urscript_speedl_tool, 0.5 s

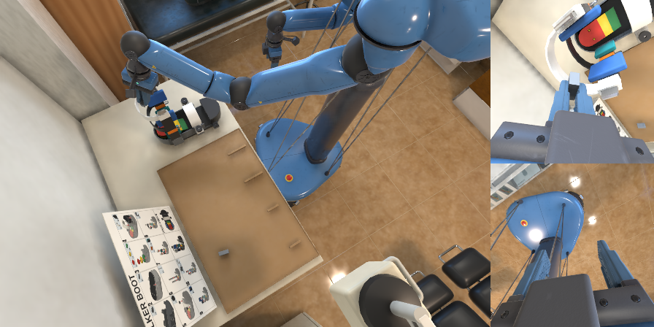R 107 1018 840, 0 100 0, -18 0 98, 72. L -349 805 521, -23 97 -11, 93 19 -31, 13. Base. Camera 1121, -1 94 34, 100 1 0

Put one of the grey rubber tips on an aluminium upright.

speedl(in_tool([0.000, 0.000, 0.000, 0.00, 0.00, 0.00]), a=5) # right
rq_move(59) # right
speedl(in_tool([0.085, -0.025, -0.033, 0.03, -0.14, 1.28]), a=5) # left
rq_move(255) # left
set_base([0.000, 0.000, 0.000])
